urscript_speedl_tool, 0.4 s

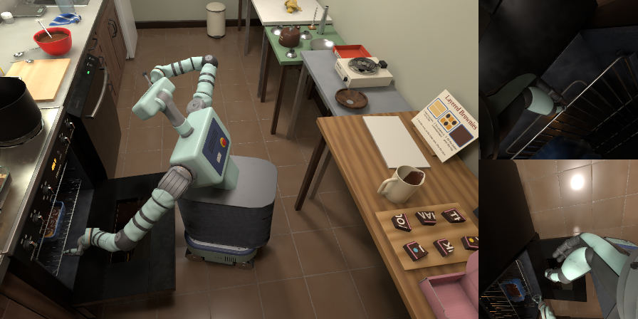R -511 1058 1329, -71 34 -62, 25 94 22, 26, tips 13 20 104, 18 59 105, 4 59 106. L -800 1423 601, -98 13 -14, -13 -99 -1, 0, tips 11 -35 104, 17 -39 105, 3 -39 105. Base. Camera 1858, 3 75 66, 100 -4 0

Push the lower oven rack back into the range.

speedl(in_tool([0.000, 0.000, 0.000, 0.00, 0.00, 0.00]), a=5) # right
rq_move(170) # right
set_thumb([0.000, 0.000, 0.000]) # right
set_index([0.000, 0.000, 0.000]) # right
set_middle([0.000, 0.000, 0.000]) # right
speedl(in_tool([0.000, 0.004, 0.023, 0.00, 0.00, 0.00]), a=5) # left
rq_move(255) # left
set_thumb([-0.001, 0.013, 0.005]) # left
set_index([0.001, -0.004, 0.001]) # left
set_middle([-0.001, -0.002, 0.002]) # left
set_base([0.000, 0.000, 0.000])
